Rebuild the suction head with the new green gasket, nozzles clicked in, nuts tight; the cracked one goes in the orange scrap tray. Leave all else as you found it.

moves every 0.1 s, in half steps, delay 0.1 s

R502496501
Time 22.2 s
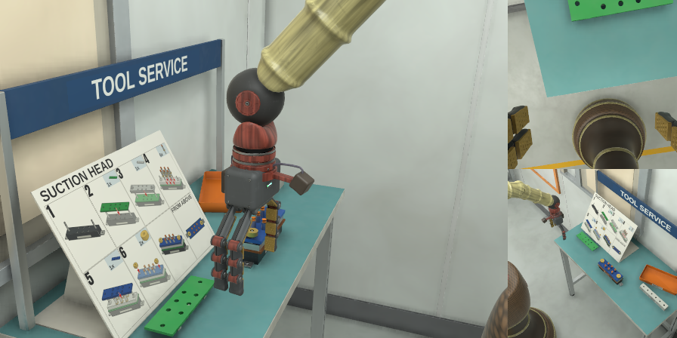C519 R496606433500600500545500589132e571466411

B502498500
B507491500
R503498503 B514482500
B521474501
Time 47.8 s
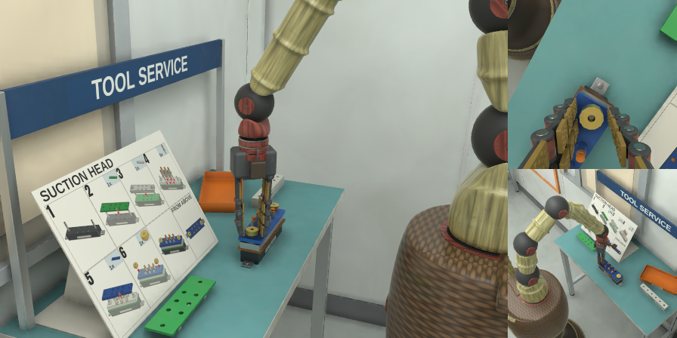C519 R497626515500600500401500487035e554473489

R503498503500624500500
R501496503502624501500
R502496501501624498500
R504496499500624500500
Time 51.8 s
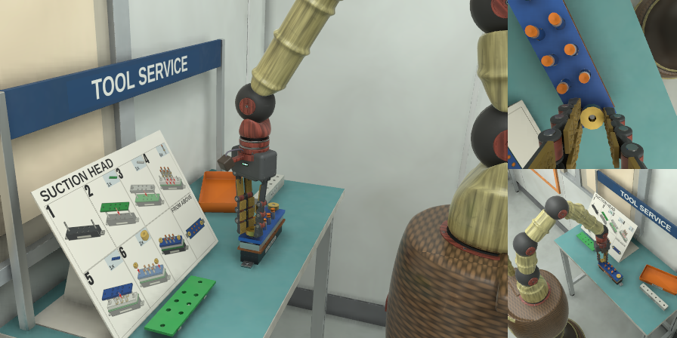C519 R497626515500600500580500440025e555473489

R504496501498376499500
R504496501500376500500
R504496501500376500500
R503496503500378500500
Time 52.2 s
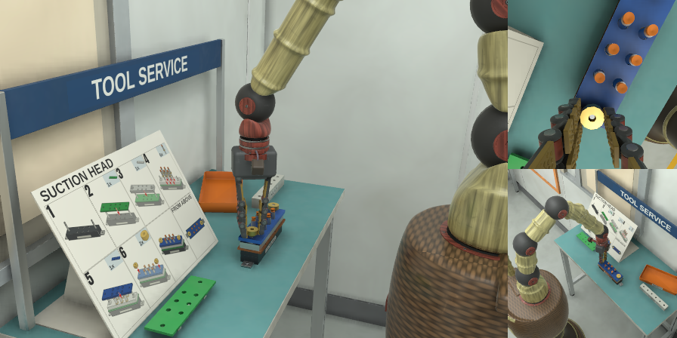C519 R497626515500600500597500524025e555473489

R503496503498378499500
R503496503498376499500
R503496503500376500500
R501496503500376500500
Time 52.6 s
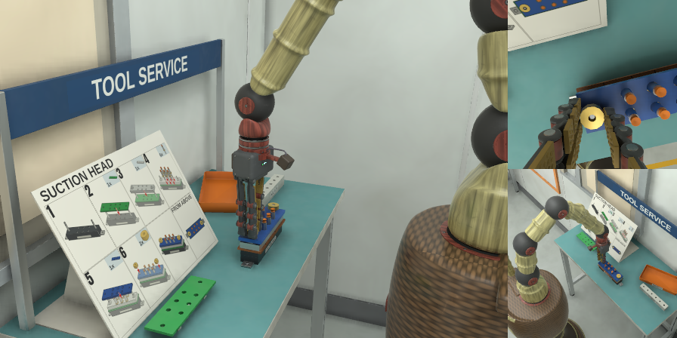C519 R497626515500600500543500590025e554473489

R501496503500376500500
R501496503500376500500
R501496503499376502500
R501496503499376502500
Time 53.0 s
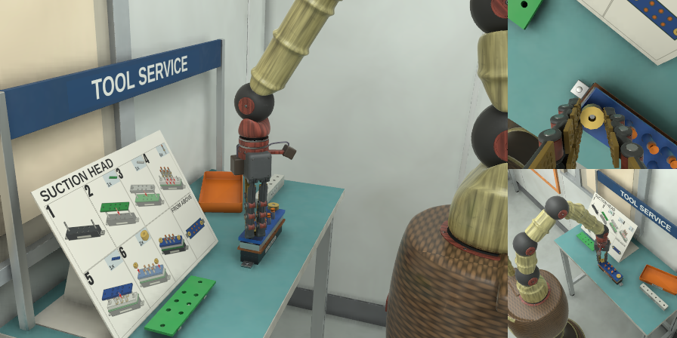C519 R497626515500600500457500590025e554473489

R500496500500378500500
R500496500500378500500
R500496500499376502500
R500496500499376502500
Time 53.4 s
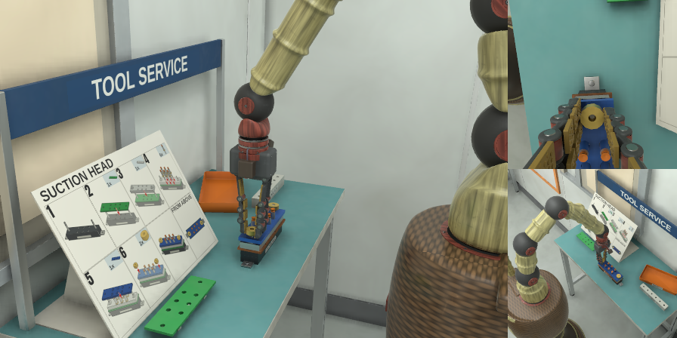C519 R497626515500600500403500525025e554473489

R503496499499376502500
R503496499499376502500
R503496499499384502500
R503496499499426502500
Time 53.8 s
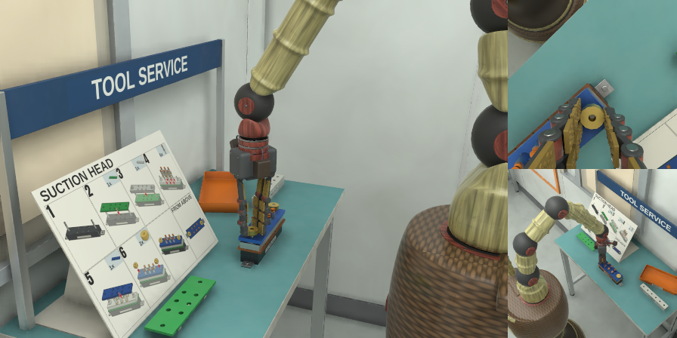C519 R497626515500600501420500440025e554473489

hold
R503496499498496499500
R503496499498500499500
hold
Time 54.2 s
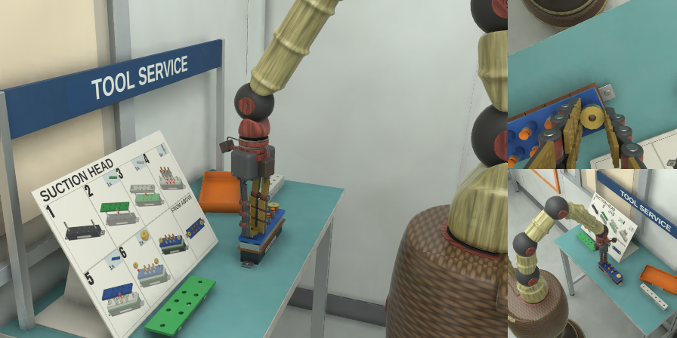C519 R497626515500600500435501424025e555473488

R503496499499500502510
hold
hold
hold
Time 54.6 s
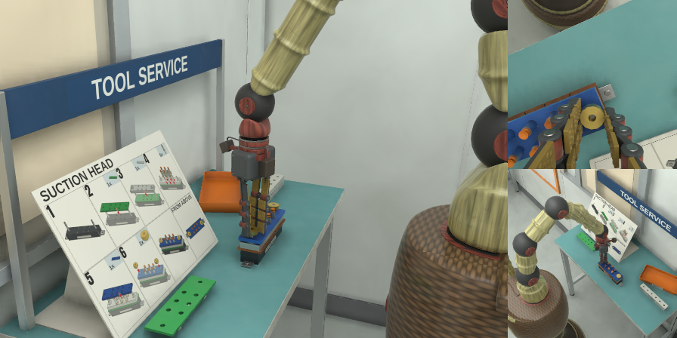C519 R497626515500600501436500424025e555473488

hold
hold
R504498501500510500500
R503498503500550500500
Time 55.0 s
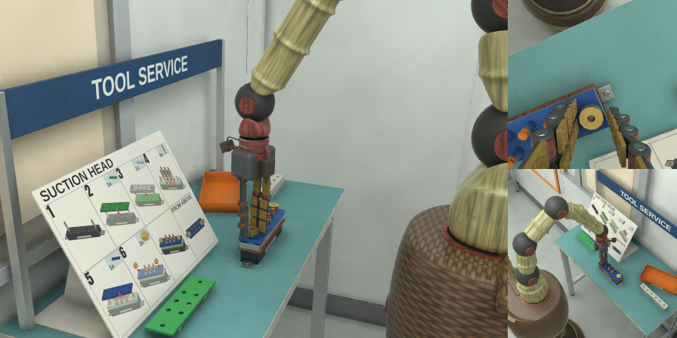C519 R497626515500600500435500424035e555473488

R502498501500596500500
R502496501500620500500
R502496501500624500500
R501496503500624500500
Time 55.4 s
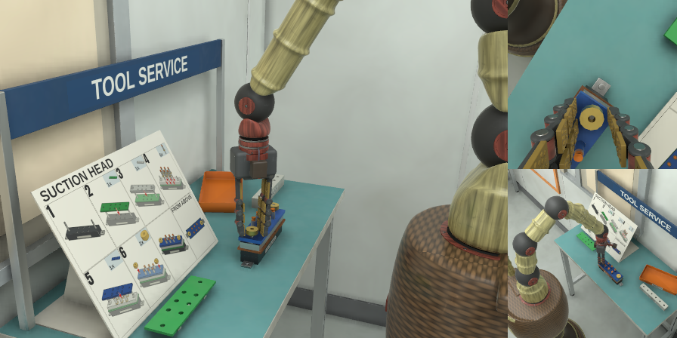C519 R497626515500600500402500481035e555473489

R503498503500624500500
R503498503500624500500
R504496501500624500500
R502496501501624498500
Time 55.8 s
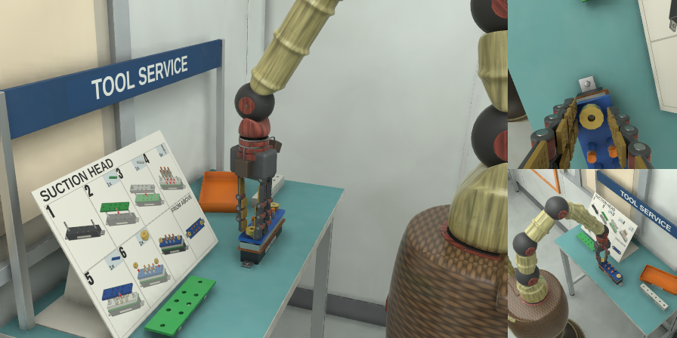C519 R497626515500600500424500564035e555473489

R504496501501624498500
R504498501502626501500
R504498499502626501500
R504496499500624500500
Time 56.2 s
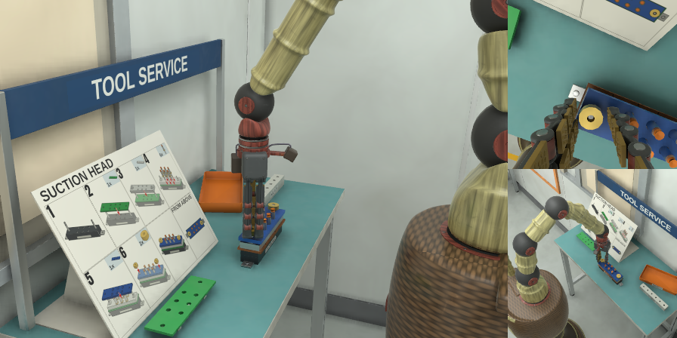C519 R497626515500600500503500600035e555473489

R504496501500624500500
R502496501500624500500
R503498499500624500500
R503498499500624500500
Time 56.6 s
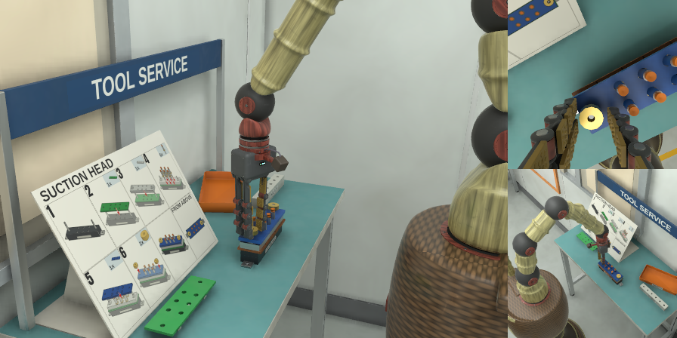C519 R497626515500600500579500561035e555473489

R504498499500624500500
R504496501500624500500
R502496501500624500500
R502496501500624500500
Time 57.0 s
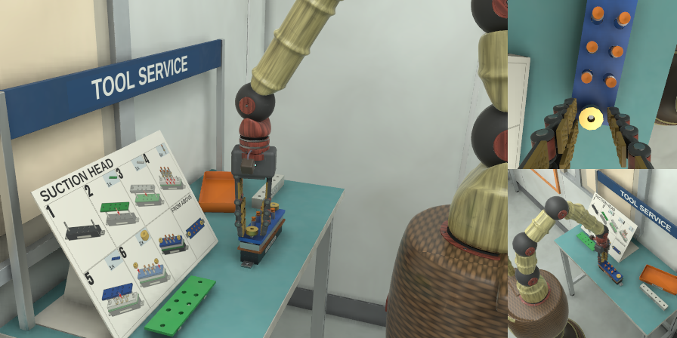C519 R497626515500600500597500477035e555473489

R503498499502626501500
R503496499502626501500
R501496498500616500500
R502496501500574500500
